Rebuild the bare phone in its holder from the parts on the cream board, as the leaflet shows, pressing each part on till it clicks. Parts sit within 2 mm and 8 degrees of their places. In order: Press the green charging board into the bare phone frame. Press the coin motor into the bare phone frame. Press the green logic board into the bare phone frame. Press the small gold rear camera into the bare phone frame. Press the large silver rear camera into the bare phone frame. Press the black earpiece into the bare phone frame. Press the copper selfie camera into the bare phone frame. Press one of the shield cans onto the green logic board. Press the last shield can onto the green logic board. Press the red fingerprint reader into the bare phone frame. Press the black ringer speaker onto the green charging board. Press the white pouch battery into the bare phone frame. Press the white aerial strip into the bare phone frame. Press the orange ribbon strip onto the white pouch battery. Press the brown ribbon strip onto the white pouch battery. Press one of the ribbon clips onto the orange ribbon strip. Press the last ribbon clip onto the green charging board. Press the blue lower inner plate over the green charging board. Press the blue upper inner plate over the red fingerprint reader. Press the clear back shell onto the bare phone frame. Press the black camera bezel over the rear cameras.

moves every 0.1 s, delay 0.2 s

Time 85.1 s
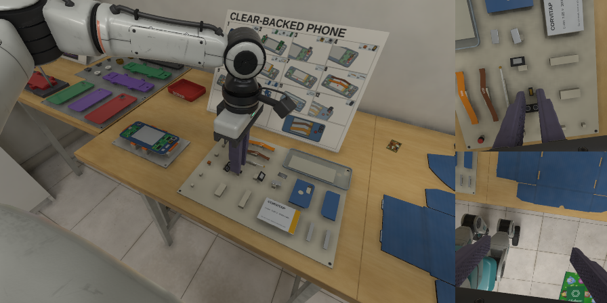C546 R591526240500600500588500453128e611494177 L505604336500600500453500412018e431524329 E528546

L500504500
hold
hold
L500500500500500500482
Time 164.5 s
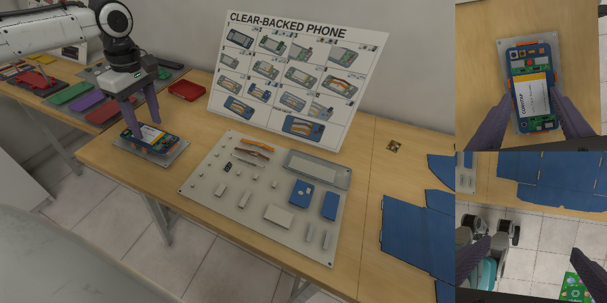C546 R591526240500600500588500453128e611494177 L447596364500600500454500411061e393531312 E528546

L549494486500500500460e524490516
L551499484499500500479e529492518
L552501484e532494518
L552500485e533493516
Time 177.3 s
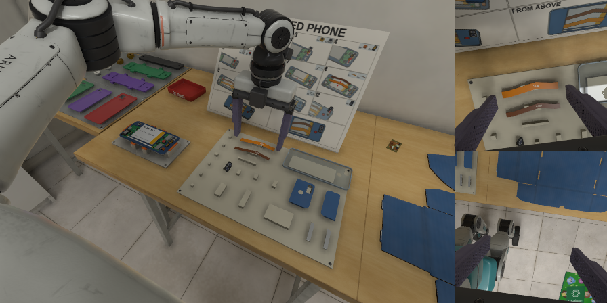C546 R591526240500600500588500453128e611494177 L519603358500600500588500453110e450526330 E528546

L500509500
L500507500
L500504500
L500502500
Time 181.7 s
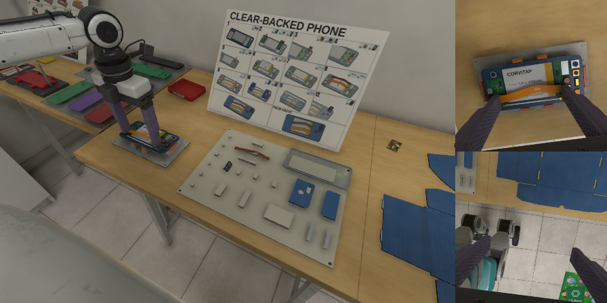C546 R591526240500600500588500453128e611494177 L441602360500600500588500453097e388532307 E528546

hold
hold
hold
hold
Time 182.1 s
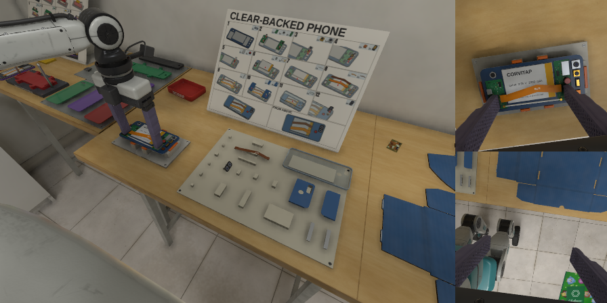C546 R591526240500600500588500453128e611494177 L441602360500600500588500453103e388532307 E528546

L500497500
L500494500
L502495503
L503497505
hold
L501500501
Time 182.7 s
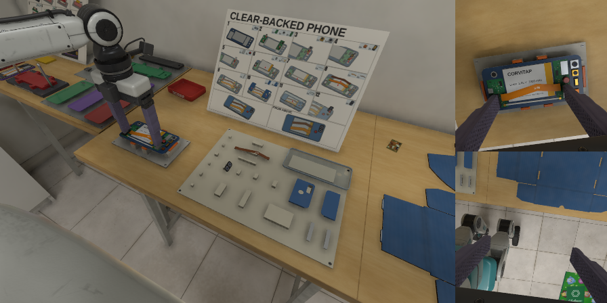C546 R591526240500600500588500453128e611494177 L441600361500600500588500453103e388532308 E528546

hold
L500500500500500500464
hold
hold
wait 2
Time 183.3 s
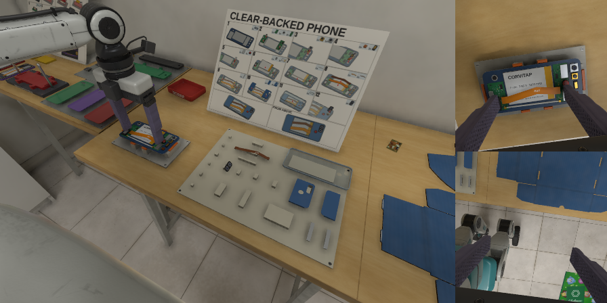C546 R591526240500600500588500453128e611494177 L442600361500600500588500453103e389532308 E528546

hold
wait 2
L500501500
L500504500
L500506500
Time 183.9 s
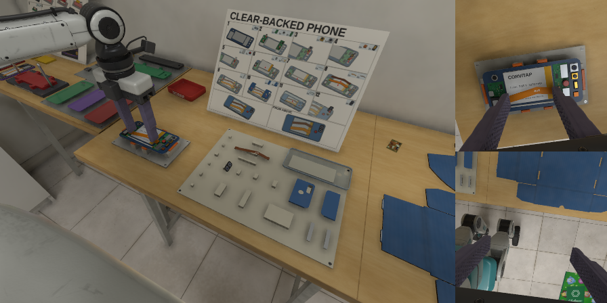C546 R591526240500600500588500453128e611494177 L442600361500600500588500453067e389532308 E528546

L500507500
L500508500
L500510500
L500512500
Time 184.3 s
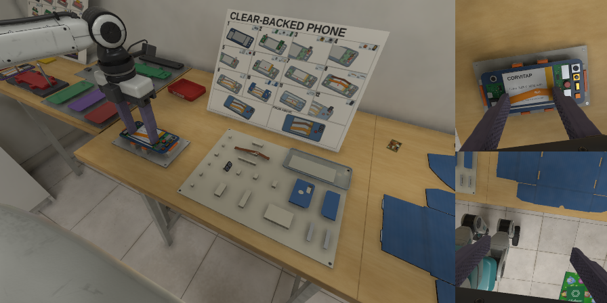C546 R591526240500600500588500453128e611494177 L442602361500600500588500453067e389532308 E528546

hold
hold
L500499500e500495499
L501487500
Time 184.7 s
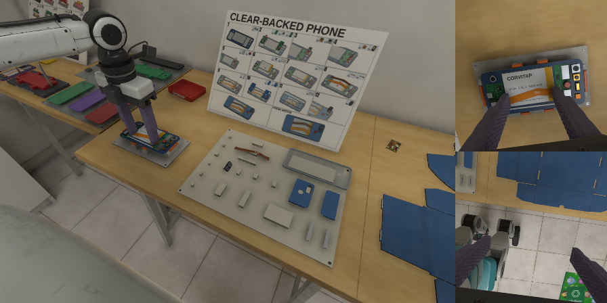C546 R591526240500600500588500453128e611494177 L442603362500600500588500453067e389532309 E528546

L509476499
L520473497500500500539
L534481496
L546490495
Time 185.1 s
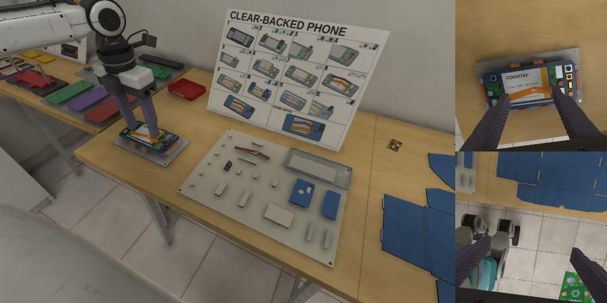C546 R591525240500600500588500453128e611494177 L446594361500600500588500453067e391529310 E528546

L552496494
L554498494
L555500493e536489519
L555500494e540489518
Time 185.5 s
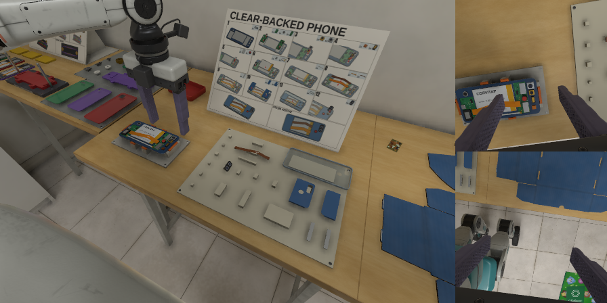C546 R591526240500600500588500453128e611494177 L467591358499600500588500453107e404524319 E528546

L555500494e542492516
L555500494e544495514
L554500494e545496511
L553502493e546497508
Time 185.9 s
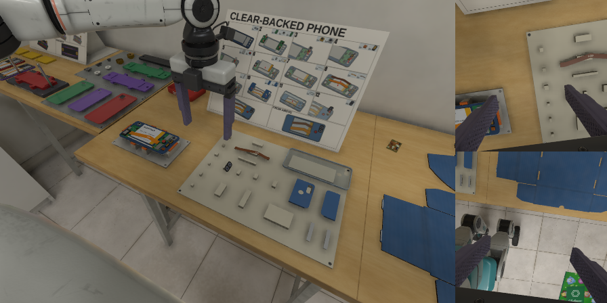C546 R591526240500600500588500453128e611494177 L489592356499600499588500453106e418521325 E528546

L548508494
L541515496
L525520498
L511521499
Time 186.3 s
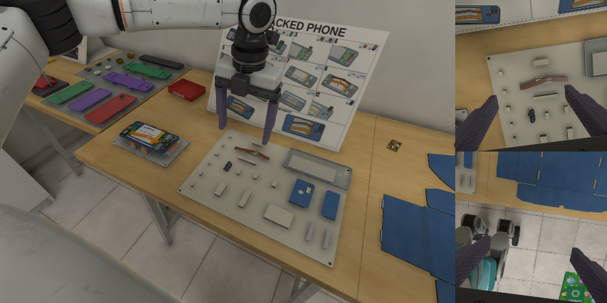C546 R591526240500600500588500453128e611494177 L513595353499600499588500453106e442521329 E528546

L503516500
L501510500
L500504500
hold
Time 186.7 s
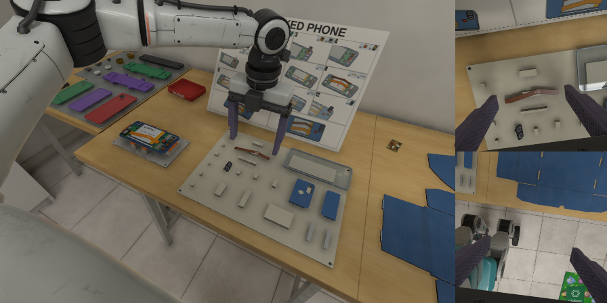C546 R591526240500600500588500453128e611494177 L516602353500600500588500453106e445525330 E528546

hold
hold
L500504500
L500509500
L499511500
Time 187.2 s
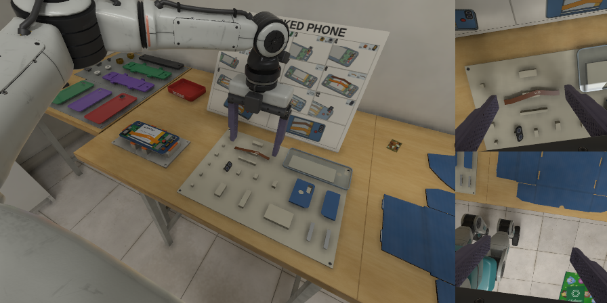C546 R591526240500600500588500453128e611494177 L516602353500600500588500453106e445525330 E528546

L500509500
L500506500
L500504500
hold
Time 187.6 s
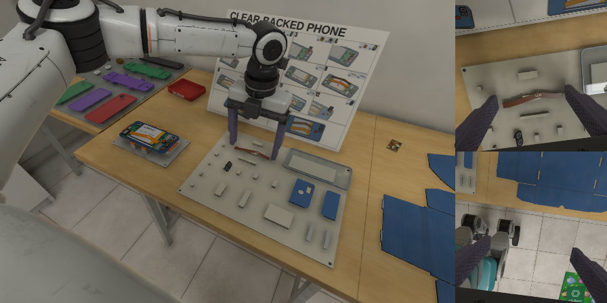C546 R591526240500600500588500453128e611494177 L516607353500600500588500453106e445527330 E528546

L500501500
L500500500501500500488
hold
L500500500500500500500
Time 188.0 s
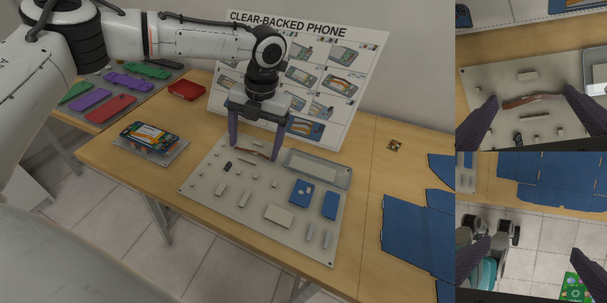C546 R591526240500600500588500453128e611494177 L516607353500600500588500453106e445527330 E528546

hold
hold
hold
L500493500
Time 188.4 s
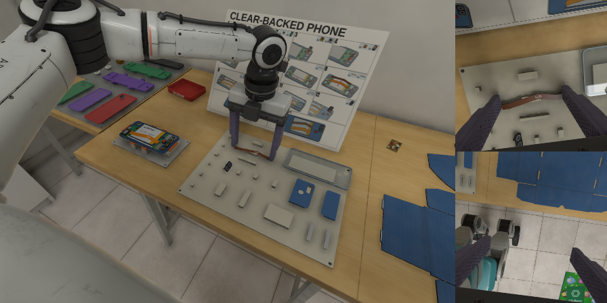C546 R591526240500600500588500453128e611494177 L516607353500600500588500453097e445527330 E528546

L499485500e500491499
L496475501e496486498
L490470502e489484497
L476472506
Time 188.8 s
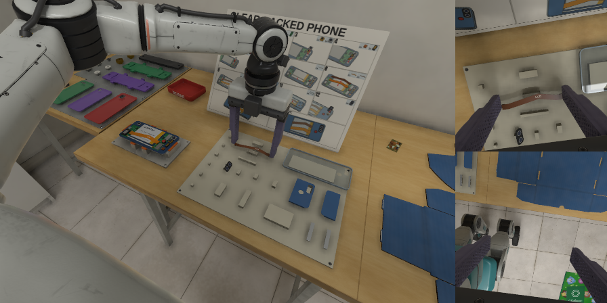C546 R591526240500600500588500453128e611494177 L515601353500600500588500453097e444524330 E528546

L461479509
L451488511
L447495511
L446499511e458502490
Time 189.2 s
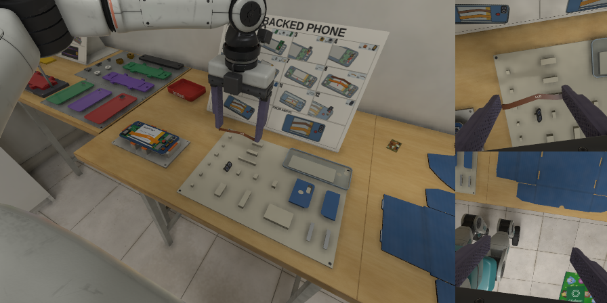C546 R591526240500600500588500453128e611494177 L500592356500600501588500453097e430521328 E528546

L447500512e461502488
L447501512e462505486
L446501512e464507485
L446500512e467508484
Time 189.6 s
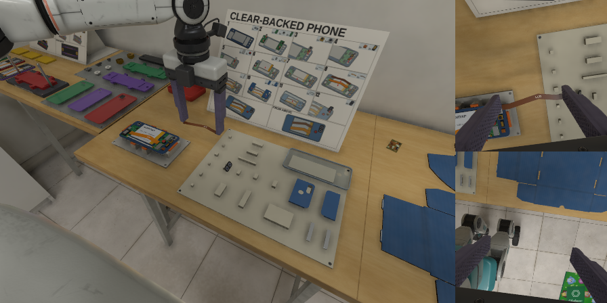C546 R591526240500600500588500453128e611494177 L476592361501600500588500453097e411522322 E528546

L447501511e471507484
L452504510
L459508509
L472514506
